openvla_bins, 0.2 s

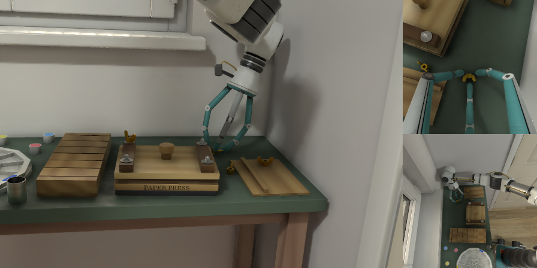R 37 28 1110, -40 91 11, 2 -11 99, 34, tips 0 -24 199, 20 12 199, -20 11 200. Base. Camera 380, 5 -95 -30

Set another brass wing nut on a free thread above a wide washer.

129 129 128 128 118 125 39 128 131 128 125 126 128 133 125 128 128 128 128
